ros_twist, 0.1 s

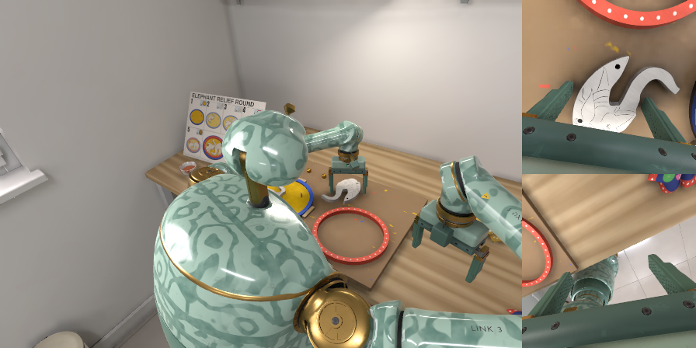R 417 -228 996, 0 0 -100, 0 -100 0, 110. L 593 200 833, -12 -13 -98, -68 73 -1, 101. Base. Camera -104 -430 1597, 40 71 -58, 81 -57 -13

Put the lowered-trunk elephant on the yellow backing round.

right_twist: {linear: {x: 0.000, y: 0.000, z: 0.000}, angular: {x: 0.00, y: 0.00, z: 0.00}}
right_gripper: {position: 0.110}
left_twist: {linear: {x: 0.006, y: 0.004, z: -0.016}, angular: {x: 0.33, y: -0.36, z: 0.13}}
left_gripper: {position: 0.101}
cmd_vel: {linear: {x: 0.000, y: 0.000}, angular: {z: 0.00}}
